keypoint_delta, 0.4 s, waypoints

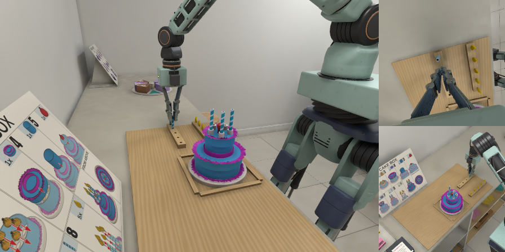R -59 304 783, 0 100 0, 95 0 30, 7. Base. Camera 383, 1 40 91, 100 -2 0

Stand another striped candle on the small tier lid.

R505449493504501501495501498
